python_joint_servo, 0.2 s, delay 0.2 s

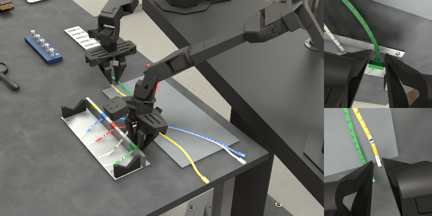R joints 43 51 56 0 74 124, 469 -94 32, -1 -1 -100, 99 15 -1, 16. L joints 33 36 86 -13 48 52, 511 220 33, 24 5 -97, -19 98 0, 24. Camera 842 1137 859, -32 -74 -59, -92 39 1
right.servo_j([0.744, 0.889, 0.974, 0.002, 1.289, 2.159])
right.gripper.move(0.016)
left.servo_j([0.573, 0.620, 1.508, -0.228, 0.844, 0.903])
left.gripper.move(0.024)

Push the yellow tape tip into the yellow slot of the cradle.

right.servo_j([0.744, 0.891, 0.998, 0.002, 1.252, 2.161])
left.servo_j([0.573, 0.586, 1.527, -0.217, 0.861, 0.871])
